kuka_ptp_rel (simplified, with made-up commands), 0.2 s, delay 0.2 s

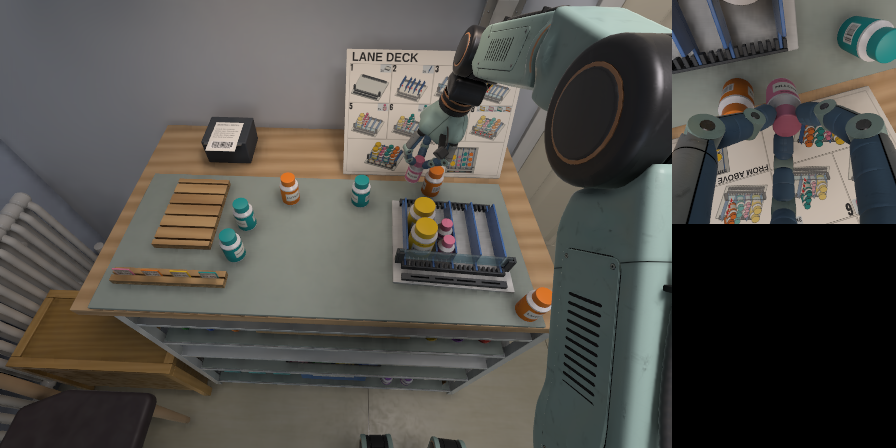R joints -1 34 75 12 57 -55, 605 52 1000, 11 18 -98, 64 74 20, 18, tips 0 -16 146, 17 10 146, -14 8 146. Torso joints 272. Base. Head 3 54. Camera 46 214 1512, 59 3 -81, 5 -100 0

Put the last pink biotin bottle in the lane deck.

PTP_REL {A1 2.22, A2 -3.54, A3 6.35, A4 -0.12, A5 -0.46, A6 -12.48}
GRIP(3.2)
